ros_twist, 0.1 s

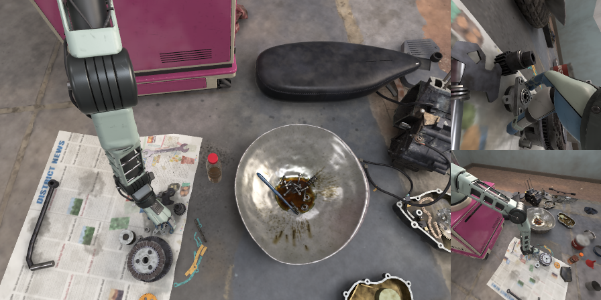R 868 -53 26, 38 -23 -90, 56 83 2, 77, tips 12 -6 105, 20 84 105, 6 84 106, -8 34 55, -18 33 50. Camera 1017 154 1091, -34 4 -94, 11 99 0

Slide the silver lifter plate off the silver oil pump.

twist: {linear: {x: 0.001, y: 0.006, z: -0.001}, angular: {x: 0.00, y: 0.00, z: 0.00}}
gripper: {position: 0.075}
thumb: {thumb_x: -0.001, thumb_y: 0.046, thumb_z: 0.008}
index: {index_x: -0.004, index_y: -0.025, index_z: 0.010}
middle: {middle_x: 0.000, middle_y: -0.021, middle_z: 0.000}
ring: {ring_x: 0.000, ring_y: 0.000, ring_z: 0.000}
little: {little_x: 0.000, little_y: 0.000, little_z: 0.000}
